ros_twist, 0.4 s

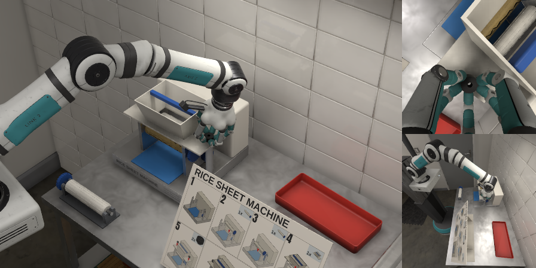R 721 -43 190, -5 31 -95, 100 -1 -6, 25, tips 0 -21 146, 21 5 145, 11 18 147, -12 15 145, -18 -7 144. Base. Camera -195 -1189 1438, 47 60 -65, 78 -63 -3

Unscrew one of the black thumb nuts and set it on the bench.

twist: {linear: {x: -0.002, y: 0.002, z: 0.002}, angular: {x: 0.10, y: -0.63, z: 1.90}}
gripper: {position: 0.010}
thumb: {thumb_x: 0.000, thumb_y: 0.000, thumb_z: 0.000}
index: {index_x: -0.003, index_y: 0.001, index_z: -0.001}
middle: {middle_x: 0.003, middle_y: -0.001, middle_z: 0.000}
ring: {ring_x: 0.005, ring_y: -0.003, ring_z: -0.002}
little: {little_x: 0.000, little_y: 0.000, little_z: 0.000}
cmd_vel: {linear: {x: 0.000, y: 0.000}, angular: {z: 0.000}}
